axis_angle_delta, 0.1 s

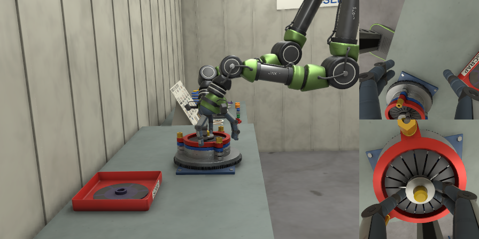R 580 4 115, 1 -3 -100, -7 -100 3, 49, tips 0 -32 144, 12 35 146, -12 34 146. L 518 282 173, -8 -3 -100, 93 37 -8, 100, tips 0 59 146, 12 -58 147, -12 -58 147. Base. Camera 437 1609 519, 15 -97 -20, -99 -14 -6

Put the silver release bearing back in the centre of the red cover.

right position: 0.0 0.0 0.0; gripper: 5.6; thumb: 0.0 -0.4 0.0; index: 0.0 0.4 0.0; middle: 0.0 0.4 0.0
left position: 0.0 0.0 0.0; rotation: 1.00 -0.05 -0.06 0.1; gripper: 10.0; thumb: 0.0 0.0 0.0; index: 0.0 0.0 0.0; middle: 0.0 0.0 0.0
base: 0.0 0.0 0.0
